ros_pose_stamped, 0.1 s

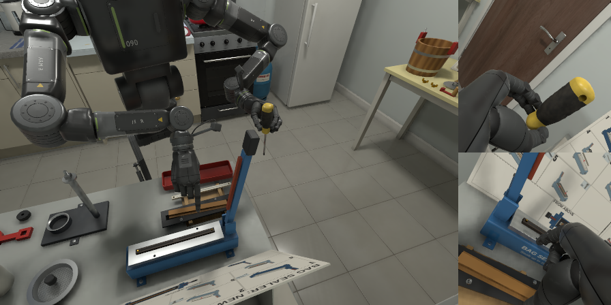R 459 -46 107, 6 -2 -100, 94 -35 6, 68, tips 15 -9 124, 17 104 124, 6 43 79, -10 40 66, -21 39 59. L 444 218 237, 81 -55 -20, -56 -83 0, 20, tips 15 -29 124, 24 -63 125, 7 -65 125, -10 -43 56, -22 -42 51. Base. Camera 877 -176 659, -63 38 -68, 52 85 -1
right_pose: {position: {x: 0.4590, y: -0.0457, z: 0.1073}, orientation: {x: 0.821, y: 0.570, z: 0.017, w: 0.024}}
right_gripper: {position: 0.0682}
right_thumb: {thumb_x: 0.0151, thumb_y: -0.0093, thumb_z: 0.1238}
right_index: {index_x: 0.0175, index_y: 0.1044, index_z: 0.1244}
right_middle: {middle_x: 0.0061, middle_y: 0.0434, middle_z: 0.0787}
right_ring: {ring_x: -0.0099, ring_y: 0.0400, ring_z: 0.0658}
right_little: {little_x: -0.0214, little_y: 0.0387, little_z: 0.0594}
left_pose: {position: {x: 0.4438, y: 0.2184, z: 0.2369}, orientation: {x: 0.742, y: -0.226, z: 0.603, w: 0.186}}
left_gripper: {position: 0.0202}
left_thumb: {thumb_x: 0.0149, thumb_y: -0.0288, thumb_z: 0.1243}
left_index: {index_x: 0.0237, index_y: -0.0629, index_z: 0.1249}
left_middle: {middle_x: 0.0069, middle_y: -0.0651, middle_z: 0.1249}
left_ring: {ring_x: -0.0100, ring_y: -0.0427, ring_z: 0.0560}
left_little: {little_x: -0.0219, little_y: -0.0420, little_z: 0.0506}
base: {forward: 0.0000, left: 0.0000, turn_left: 0.000}

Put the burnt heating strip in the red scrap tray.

right_pose: {position: {x: 0.4590, y: -0.0458, z: 0.1073}, orientation: {x: 0.821, y: 0.570, z: 0.017, w: 0.024}}
right_gripper: {position: 0.0715}
right_thumb: {thumb_x: 0.0154, thumb_y: -0.0122, thumb_z: 0.1229}
right_index: {index_x: 0.0149, index_y: 0.1054, index_z: 0.1236}
right_middle: {middle_x: 0.0064, middle_y: 0.0436, middle_z: 0.0742}
right_ring: {ring_x: -0.0099, ring_y: 0.0400, ring_z: 0.0659}
right_little: {little_x: -0.0206, little_y: 0.0387, little_z: 0.0587}
left_pose: {position: {x: 0.4438, y: 0.2185, z: 0.2371}, orientation: {x: 0.742, y: -0.226, z: 0.603, w: 0.186}}
left_gripper: {position: 0.0057}
left_thumb: {thumb_x: 0.0165, thumb_y: -0.0457, thumb_z: 0.1194}
left_index: {index_x: 0.0226, index_y: -0.0555, index_z: 0.1228}
left_middle: {middle_x: 0.0061, middle_y: -0.0578, middle_z: 0.1226}
left_ring: {ring_x: -0.0101, ring_y: -0.0429, ring_z: 0.0560}
left_little: {little_x: -0.0214, little_y: -0.0416, little_z: 0.0509}
